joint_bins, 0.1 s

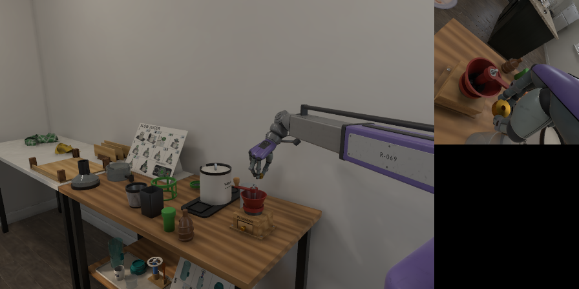R joints 18 89 264 38 -93 -113, 774 -122 195, 18 0 -98, -3 100 0, 21, tips 15 28 122, 24 63 123, 7 63 122, -8 28 64, -17 31 56. Torso joints 693. Base. Camera -45 641 596, 80 -55 -25, -57 -82 -1

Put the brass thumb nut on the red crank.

126 129 128 127 120 119 17 128 128 128 128 128 128 128 128 128 128 128 128 128 128 128 128 128 128 128
